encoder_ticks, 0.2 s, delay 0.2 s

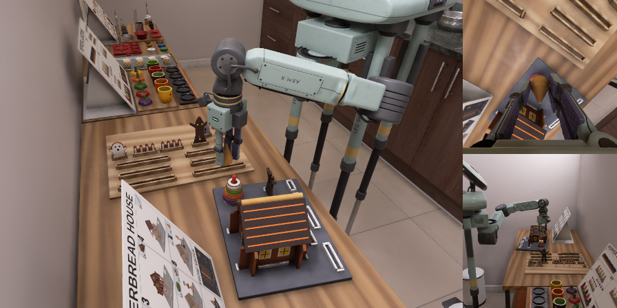R joints -68 106 72 107 69 101 34, 660 81 143, 0 0 -100, -98 -20 0, 33. Torso joints 575. Base. Camera 1081 579 618, -53 -61 -59, -77 64 3
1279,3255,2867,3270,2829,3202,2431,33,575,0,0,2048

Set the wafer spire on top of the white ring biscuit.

1234,3257,2898,3268,2842,3178,2489,32,576,0,0,2048
